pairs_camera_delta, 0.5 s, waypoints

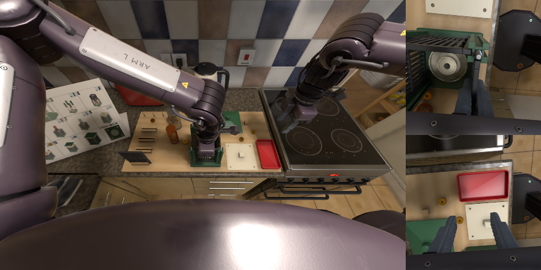R 300 -41 506, 0 54 84, 0 84 -54, 48. L 12 67 528, 0 54 84, -1 84 -54, 5. Base. Head 0 57. Camera 628, 0 -54 -84

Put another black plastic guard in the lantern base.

R: position x=+0 y=+0 z=+0 rotation rx=+0.2 ry=+0.2 rz=-0.2 | L: position x=+0 y=+4 z=+6 rotation rx=-0.2 ry=+0.3 rz=-0.7 grip=+13 | base forward=+0 left=+0 turn_left=+0.0 | head pan=+0.1 tilt=-0.1
